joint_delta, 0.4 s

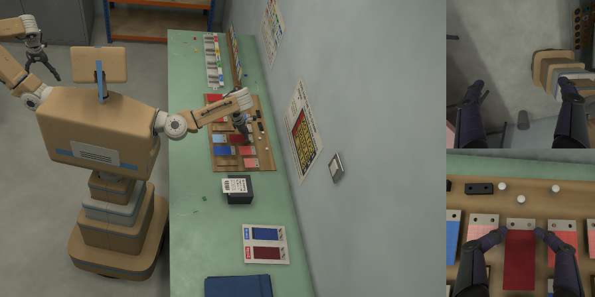R joints -59 126 19 97 -52 -17 -68, 368 -608 34, 14 -48 -87, -96 -28 0, 45, tips 0 -31 146, 0 31 147. L joints -8 132 18 124 -67 35 -128, 289 413 235, 0 0 -100, 0 -100 0, 126, tips 0 75 146, 0 -74 147. Torso joints 450. Base. Camera -915 -454 1528, 62 -2 -79, 16 -98 15

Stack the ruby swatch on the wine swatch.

R500499500500501500499490t500505500i500495500 B500500500
